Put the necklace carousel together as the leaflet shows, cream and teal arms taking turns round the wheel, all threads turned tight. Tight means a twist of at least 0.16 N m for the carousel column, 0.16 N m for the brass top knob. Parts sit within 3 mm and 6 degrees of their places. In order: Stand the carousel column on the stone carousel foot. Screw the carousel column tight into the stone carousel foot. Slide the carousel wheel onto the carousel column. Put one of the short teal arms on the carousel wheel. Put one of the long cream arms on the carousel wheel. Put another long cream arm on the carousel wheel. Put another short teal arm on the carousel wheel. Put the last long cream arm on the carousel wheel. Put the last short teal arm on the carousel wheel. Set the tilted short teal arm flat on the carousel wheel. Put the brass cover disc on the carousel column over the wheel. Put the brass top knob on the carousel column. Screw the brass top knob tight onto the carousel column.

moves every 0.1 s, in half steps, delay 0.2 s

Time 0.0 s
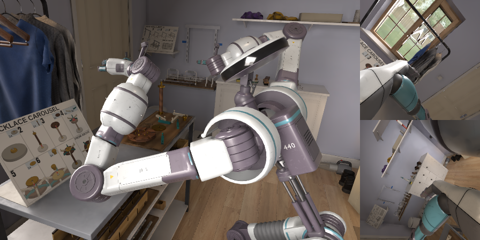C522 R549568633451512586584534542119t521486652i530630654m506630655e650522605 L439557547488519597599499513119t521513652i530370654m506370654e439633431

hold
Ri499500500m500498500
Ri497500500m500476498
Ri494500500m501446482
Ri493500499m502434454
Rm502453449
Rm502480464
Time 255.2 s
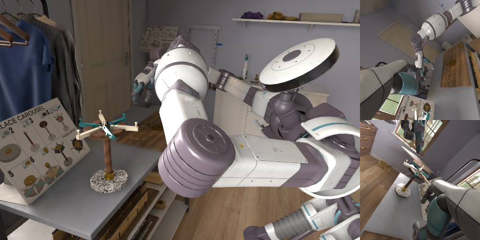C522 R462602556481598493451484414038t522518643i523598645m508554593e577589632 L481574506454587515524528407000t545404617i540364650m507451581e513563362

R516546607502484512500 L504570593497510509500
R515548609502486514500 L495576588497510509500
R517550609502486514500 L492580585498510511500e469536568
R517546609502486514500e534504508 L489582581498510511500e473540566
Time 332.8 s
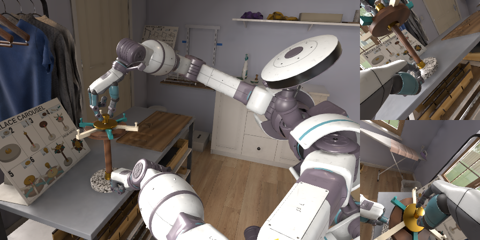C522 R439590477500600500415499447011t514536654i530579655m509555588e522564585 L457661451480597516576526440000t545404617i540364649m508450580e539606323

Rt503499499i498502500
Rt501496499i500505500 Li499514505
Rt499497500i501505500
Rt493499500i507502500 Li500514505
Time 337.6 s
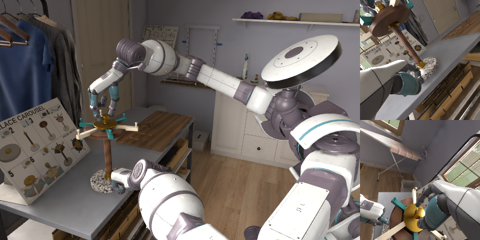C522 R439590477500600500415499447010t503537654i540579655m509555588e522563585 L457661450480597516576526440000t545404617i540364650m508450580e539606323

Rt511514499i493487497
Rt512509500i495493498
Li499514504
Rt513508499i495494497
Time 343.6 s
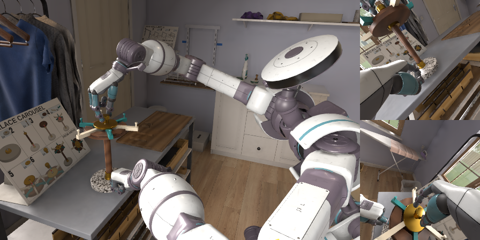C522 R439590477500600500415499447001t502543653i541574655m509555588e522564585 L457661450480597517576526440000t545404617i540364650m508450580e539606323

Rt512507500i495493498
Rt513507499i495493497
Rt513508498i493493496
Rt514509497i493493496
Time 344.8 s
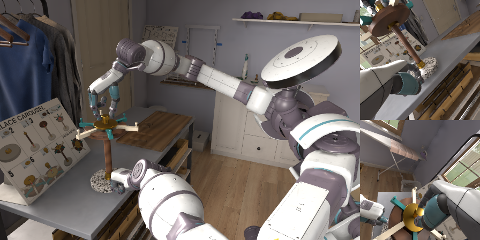C522 R438590477499600499415499447014t520534654i523582655m509555588e522564585 L457661451481597516576525440000t545404617i540364649m508450580e539606323

Rt489501500i511499500 Li499515505
Rt483506500i516494500
Rt484510500i515491500 Li499514505
Rt492510500i508491499
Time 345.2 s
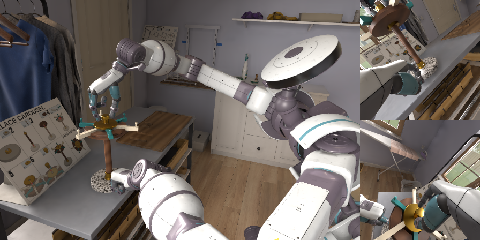C522 R439590477500600500415499447017t513533653i531584655m509555588e522563585 L457661450481597516576525440000t545404617i540364649m508450580e539606323

Rt502511499i499490498
Rt509513499i493488497
Rt511513499i493488497
Rt512508500i495493498
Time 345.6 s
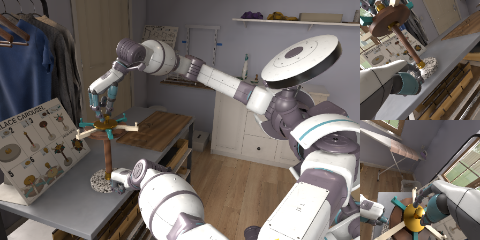C522 R439590477500600500415499447000t503543654i541572654m509555588e522564585 L457661450480597516576526440000t545404617i540364650m508450580e539606323

Ri495493498
Rt513507499i494494497 Li499514504
Rt514508498i493494497
Rt515509497i493493496
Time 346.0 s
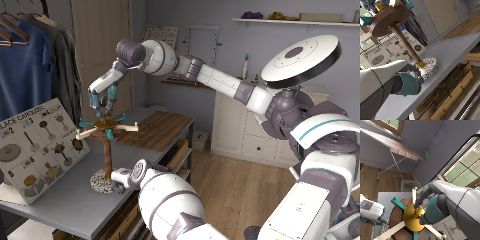C522 R439590477499600500415499447002t505541654i537573655m509555588e522563585 L457661450480597516576526440000t545404617i540364650m508450580e539606323

Rt515510497i493492497
Rt514512496i493491496
Rt512513496i494490497
Rt510515496
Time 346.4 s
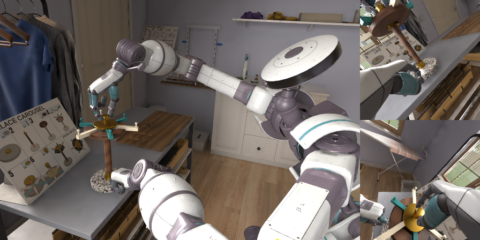C522 R438590477499600500415499447011t514536654i529579655m509555588e522564585 L457661451480597517576526440000t545404617i540364650m508450580e539606323

Rt502499499i498503500
Rt500496499i500505500
Rt498497500i502505500
Rt492499500i509501500
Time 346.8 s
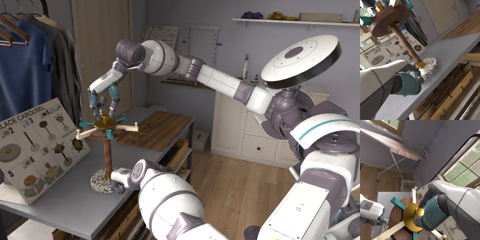C522 R438590477499600499415499447014t521534653i523582655m509555588e522564585 L457661451480597517576526440000t545404617i540364650m508450580e539606323

Rt485504500i515496500 Li500513504
Rt483509500i516492500
Rt488510500i510491500
Rt498511500i502490499
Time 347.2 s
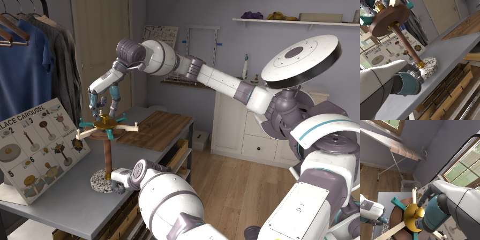C522 R439590477500600500415499447015t509534653i536582655m509555588e522564585 L457661450480597516576526440000t545404617i540364650m508450580e539606323

Rt507513499i495488498
Rt511513499i493487497
Rt512508500i495493498
Ri495493497
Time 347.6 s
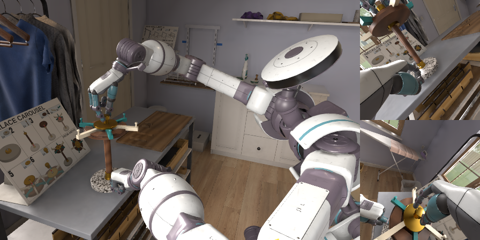C522 R439590477500600500415499447000t503543654i540572654m509555588e522564585 L457661450480597516576526440000t545404617i540364650m508450580e539606323

Rt513508499i495494497
Rt513508498i493494497 Li499513504
Rt514508497i492493496
Rt514510497i492492497
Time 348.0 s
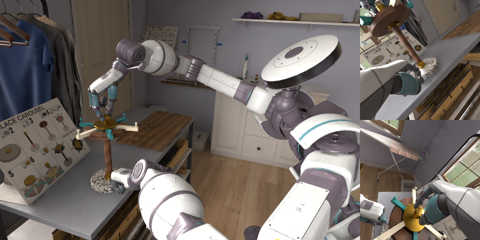C522 R439590477500600500415499447003t507541654i537574655m509555588e522564585 L457661450480597516576526440000t545404617i540364650m508450580e539606323

Rt514512497i493491497
Rt513513496i495490497
Rt511514496i497489497 Li499513503
Rt504500499i497502500
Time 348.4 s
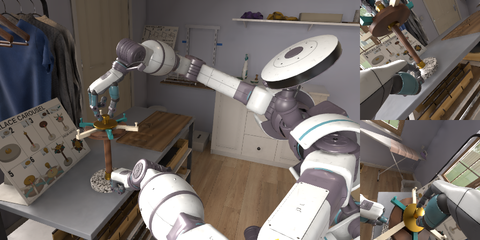C522 R438590477499600500415499447012t516535654i527579655m509555588e522564585 L457661450480597517576526440000t545404617i540364650m508450580e539606323

Rt502497500i499505500
Rt500497500i500505500 Li499514504
Rt495499500i506503500 Li498515505
Rt487502500i512498500
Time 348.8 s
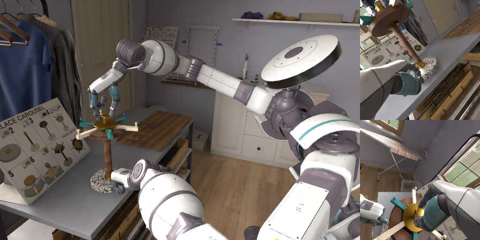C522 R439590477499600500415499447016t521533654i523583655m509555588e522564585 L457661451481597516576525440000t545404617i540364649m508450580e539606323

Rt483507500i516493500
Rt485510499i514491499
Rt494510499i506491499 Li499514505
Rt504512499i498489498
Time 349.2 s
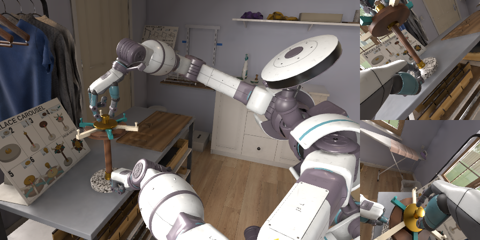C522 R439590477500600500415499447012t505536654i538581655m509555588e522564585 L457661451481597516576525440000t545404617i540364649m508450580e539606323

Rt510513499i493487497
Rt512509500i494491498
Rt512507500i495493498 Li500514504
Ri494493497
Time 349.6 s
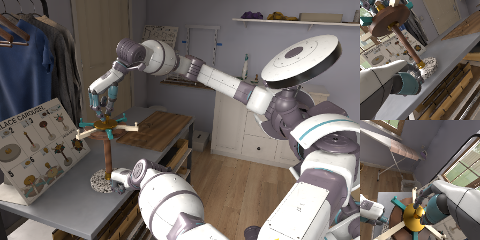C522 R439590477500600500415499447000t504544653i540571654m509555588e522563585 L457661451480597516576526440000t545404617i540364650m508450580e539606323

Rt513508499i494493497
Rt514508498i493494497
Rt515509497i493493496
Rt515510496i492492496
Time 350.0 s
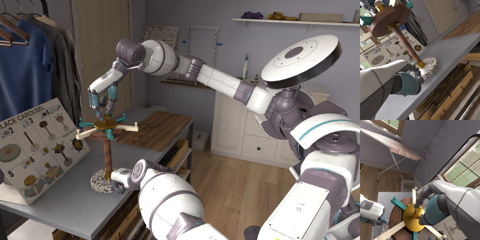C522 R439590477500600500415499447005t507540654i536575655m509555588e522563585 L457661450480597516576526440000t545404617i540364650m508450580e539606323

Rt514512496i493490496
Rt512514496i495489497
Rt504501499i496502500
Rt502498499i499504500 Li499513504
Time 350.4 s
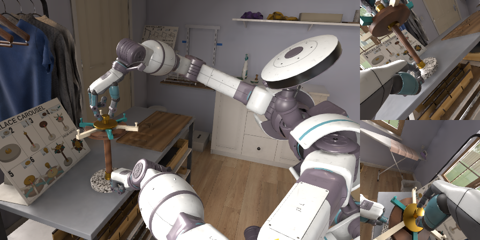C522 R438591477499600500415499447012t518535654i525580654m509555588e522564585 L457661450480597516576526440000t545404617i540364650m508450580e539606323

Rt501496500i500505500
Rt498498500i503503500
Rt490501500i509500500
Rt484506500i515495500
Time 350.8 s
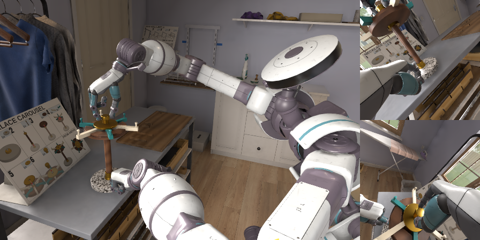C522 R439590477499600500415499447017t521532653i523584655m509555588e522564585 L457661450480597516576526440000t545404617i540364650m508450580e539606323

Rt483509500i516491500
Rt490510500i509491500
Rt500511500i501490499
Rt508513499i494488497
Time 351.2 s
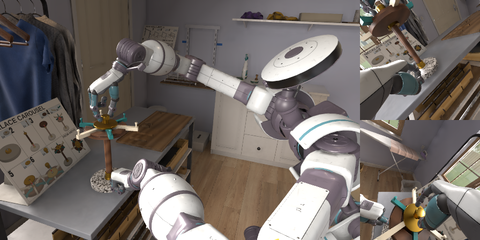C522 R439590477500600500415499447009t503538654i541578655m509555588e522564585 L457661450480597516576526440000t545404617i540364650m508450580e539606323

Rt511513499i493488497
Rt512508500i495493498
Ri495493498
Rt513507499i495494497
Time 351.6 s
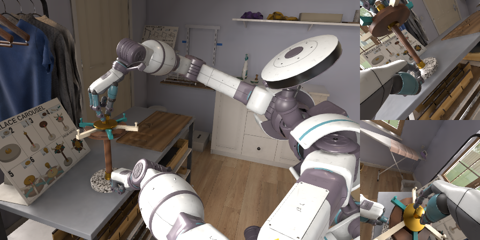C522 R439590477500600500415499447000t504544654i539572655m509555588e522563585 L457661451480597516576526440000t545404617i540364650m508450580e539606323

R498504498t513508498i493494497
Rt514508497i492493496
Rt514510497i492492497 Li499513504
Rt514511496i493491496
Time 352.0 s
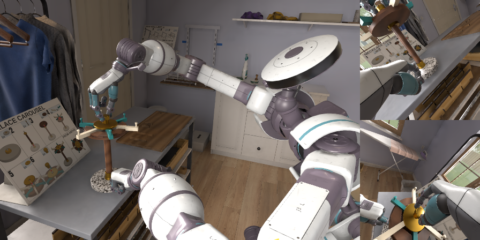C522 R439590477499600500415499447006t508539654i534576655m509555588e522564585 L457661451480597516576526440000t545404617i540364650m508450580e539606323

Rt513513496i495490497
Rt511514496
Rt504499500i498503500
Rt502496500i499505500
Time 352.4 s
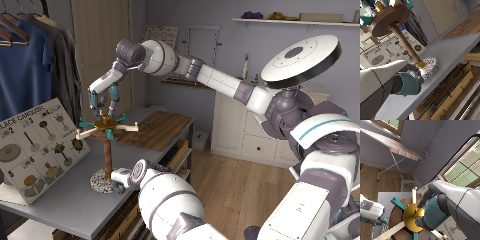C522 R438591477499600499415499447012t518535654i524580655m509555588e522564585 L457661451480597516576526440000t545404617i540364650m508450580e539606323

Rt500496500i501505500
Rt494499500i507502500
Rt486504500i513497500
Rt482509500i516492500
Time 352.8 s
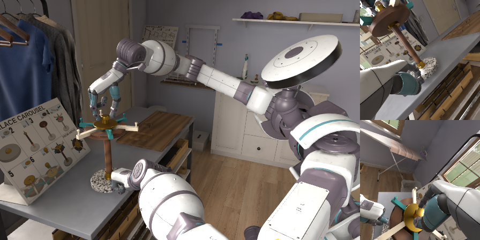C522 R439591477499600500415499447018t521532654i523584655m509555588e522564585 L457661450480597516576526440000t545404617i540364650m508450580e539606323

Rt486510500i512490500
Rt496510499i504491499
Rt506512499i497489498
Rt511513499i493488497
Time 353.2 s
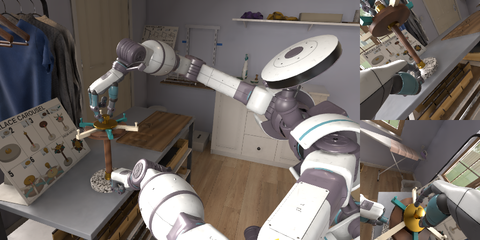C522 R439591477500600500415499447006t501540654i542577655m509555588e522564585 L457661450480597516576526440000t545404617i540364650m508450580e539606323

Rt512508500i495492498
Rt512507500i495493498
Rt513507499i495493497
Rt513508499i494494497 Li500513504
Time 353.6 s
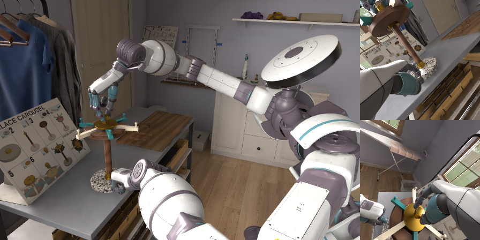C522 R439590477499600500415499447001t504543654i539572655m509555588e522564585 L457661451480597516576526440000t545404617i540364650m508450580e539606323

Rt514509497i493493496
Rt514510497i492493496
Rt515511497i493492497
Rt514512497i494490497
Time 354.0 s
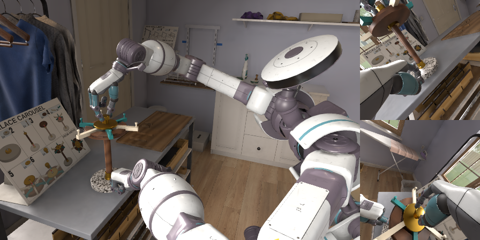C522 R439591477500600500415499447007t510538654i533577655m509555588e522564585 L457661450480597516576526440000t545404617i540364650m508450580e539606323

Rt512514496i495489497
Rt505500499i496502500 Li499512504
Rt502497499i498504500
Rt500497500i500505500
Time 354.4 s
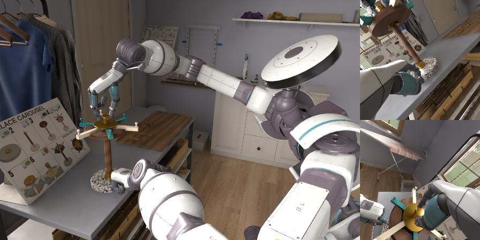C522 R439591477499600500415499447012t520535654i524580655m509555588e522564585 L457661450480597516576526440000t545404617i540364650m508450580e539606323

Rt496498500i504503500
Rt489501500i511499500
Rt483507500i516494500
Rt484510500i515491500
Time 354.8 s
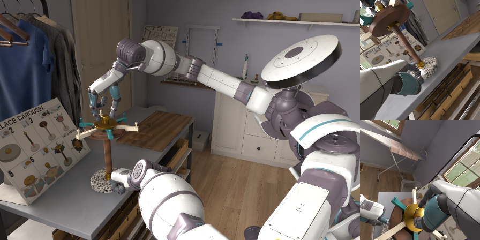C522 R439590476499600500415499447018t518532654i526585655m509555588e522564585 L457661450480597516576526440000t545404617i540363649m508450580e539606323

Rt492510499i508491499 Li499513505
Rt502511499i499490498
Rt510513499i494488497
Rt511513499i493488497 Li499513504
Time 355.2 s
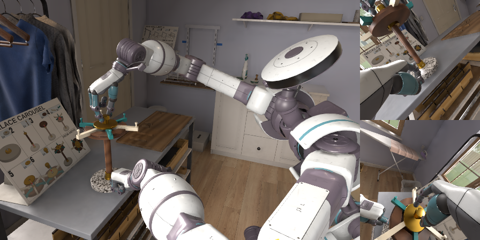C522 R439590477500600500415499447003t501541653i542575655m509555588e522564585 L457661450480597516576526440000t545404617i540363650m508450580e539606323

Rt512508500i495493498
Rt512507500i495494498
Rt513507499i494494497 Li500511503
Rt514508498i493494497
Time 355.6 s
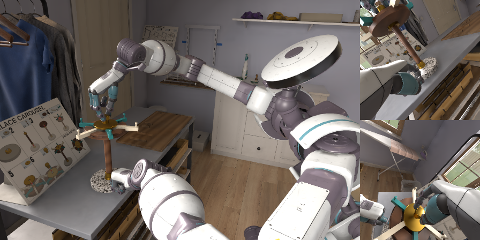C522 R439590477499600500415499447001t504543654i538572655m509555588e522564585 L457661450480597517576526440000t545404617i540364650m508450580e539606323

Rt515509497i493493496 Li500512503
Rt515510497i493492497
Rt514512497i494491497
Rt513513497i495490497
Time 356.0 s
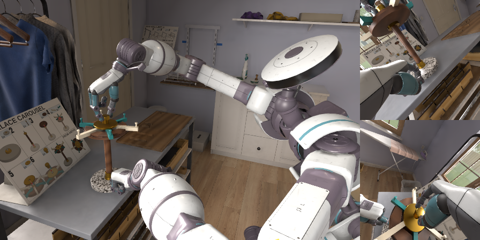C522 R439590477500600500415499447009t511537654i531577655m509555588e522564585 L457661450480597516576526440000t545404617i540364649m508450580e539606323

Rt510514496
Rt503499499i497503500
Rt501496499i499506500
Rt499497500i502505500 Li499512504
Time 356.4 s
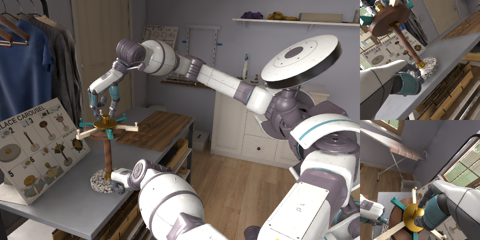C522 R439590477499600500415499447013t520535654i524580655m509555588e522564585 L457661450480597516576525440000t545404617i540364649m508450580e539606323

Rt492499500i508502500
Rt485504500i514496500 Li499513505
Rt483509500i516491500
Rt488510500i511490500
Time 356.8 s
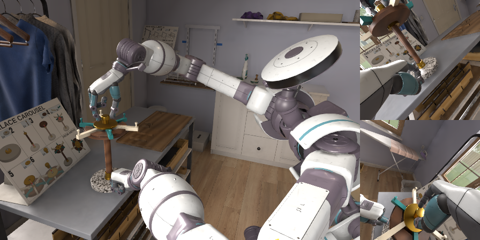C522 R439591477500600500415499447018t516532654i529585655m509555588e522564585 L457661450481597516576525440000t545404617i540363649m508450580e539606323

Rt498511500i502490499
R496504501t507513499i495489497
Rt511513499i493488497
Rt512508500i495493498
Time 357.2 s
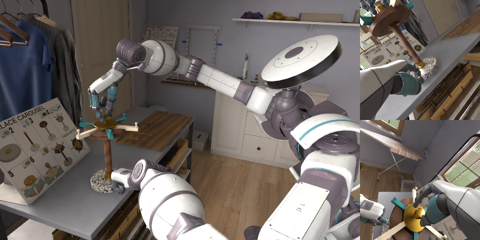C522 R439590477500600500415499447002t502542654i541573655m509556588e522564585 L457661450480597516576526440000t545404617i540364650m508450580e539606323

Ri495493498 Li499512504
Rt513507499i495494497
Rt513508498i494494497
Rt514509497i493494496 Li499512503
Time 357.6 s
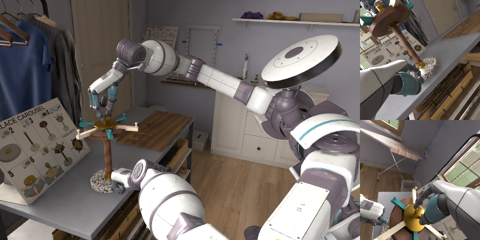C522 R439590477499600500415499447002t505541654i537573655m509555588e522564585 L457661450480597516576526440000t545404617i540364650m508450580e539606323

Rt514510497i492493497
Rt514512497i493491497 Li499513503
Rt513513496i494490497
Rt511514496
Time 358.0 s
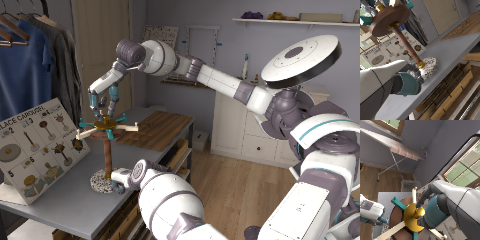C522 R439591477500600500415499447010t513536654i530578655m509555588e522564585 L457661450480597516576526440000t545404617i540364649m508450580e539606323

Rt504500499i497502500 Li499514504
Rt501497499i499505500
Ri500506500 Li499514505
Rt495499500i506503500 Li499515505
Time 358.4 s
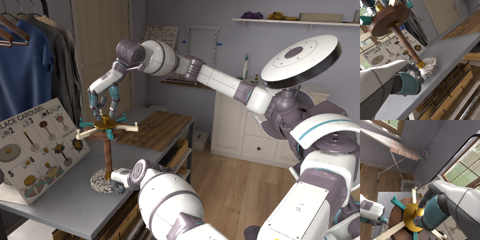C522 R438591477499600499415499447014t521534654i523581655m509555588e522564585 L457661451481597516576525440000t545404617i540364649m508450580e539606323

Rt487502500i512498500 Li499515505
Rt482507500i516493500 Li500514505
Rt485510500i514491500
Rt494510500i506491499
